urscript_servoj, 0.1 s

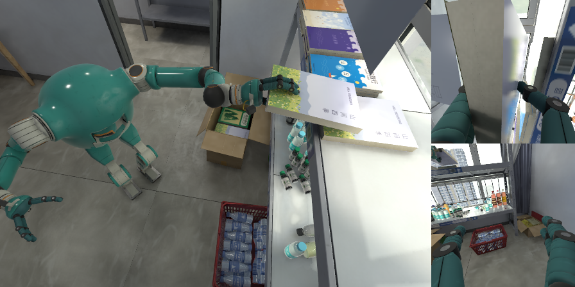R joints -12 15 56 138 120 -51 32, 331 -386 768, 91 41 -7, 40 -91 -8, 126, tips 0 -75 146, 12 74 147, -12 74 147. L joints 120 68 -48 85 -5 -78 65, 763 382 1171, 79 57 24, 19 14 -97, 19, tips 0 31 145, 12 -5 146, -12 -5 146. Torso joints 227. Base. Camera 926 -116 1592, -38 41 -83, 72 70 2
servoj([-0.2111, 0.2642, 0.9769, 2.4096, 2.0998, -0.8939, 0.5524]) # right
rq_move(0) # right
set_thumb([0.000, -0.075, 0.146]) # right
set_index([0.012, 0.074, 0.147]) # right
set_middle([-0.012, 0.074, 0.147]) # right
servoj([2.1022, 1.1873, -0.8409, 1.4887, -0.0891, -1.3528, 1.1260]) # left
rq_move(216) # left
set_thumb([0.000, 0.031, 0.145]) # left
set_index([0.012, -0.005, 0.146]) # left
set_middle([-0.012, -0.005, 0.146]) # left
set_torso([0.227])
set_base([0.000, 0.000, 0.0000])

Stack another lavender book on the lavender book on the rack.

servoj([-0.2116, 0.2625, 0.9780, 2.4083, 2.1026, -0.8965, 0.5495]) # right
servoj([2.0851, 1.1609, -0.8424, 1.3595, -0.1350, -1.2282, 1.1620]) # left
rq_move(247) # left
set_thumb([0.000, 0.002, 0.135]) # left
set_index([0.012, 0.015, 0.133]) # left
set_middle([-0.012, 0.014, 0.134]) # left
